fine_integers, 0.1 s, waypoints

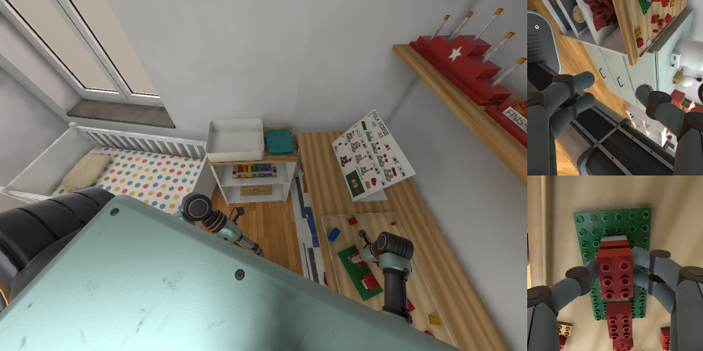R 367 -293 75, 1 -1 -100, 68 -74 1, 25, tips 0 -21 144, 12 21 146, -12 22 146. L 192 94 271, -10 -72 -68, -3 -68 73, 39, tips 0 29 146, 12 -28 147, -12 -28 147. Base. Camera 115 27 868, 50 21 -84, 39 -92 0
36689,-29304,7533,29168,11373,78,2544,0,-2118,14424,1151,2120,14629,-1152,2153,14599,19240,9377,27150,23220,-862,-956,3944,0,2897,14558,1151,-2757,14662,-1152,-2757,14662,0,0,0

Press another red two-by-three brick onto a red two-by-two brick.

36645,-29296,7021,29111,11359,175,1076,0,282,13416,1151,39,13827,-1151,199,13969,19230,9323,27160,23217,-862,-956,3925,0,2888,14591,1151,-2797,14581,-1151,-2797,14581,-3,-24,11
